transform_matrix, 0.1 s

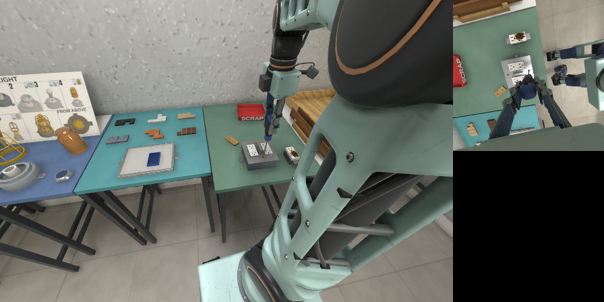R 389 -143 222, 1 -4 -100, -100 2 -1, 31. Base. Camera -2 114 549, 68 -18 -71, -26 -97 0
matrix: -0.023 -1.000 0.010 0.389 -0.999 0.023 -0.042 -0.143 0.041 -0.011 -0.999 0.222; gripper: 0.031
base: 0.000 0.000 0.000

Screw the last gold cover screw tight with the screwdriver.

matrix: -0.520 -0.854 -0.012 0.390 -0.853 0.520 -0.041 -0.142 0.041 -0.011 -0.999 0.220; gripper: 0.001
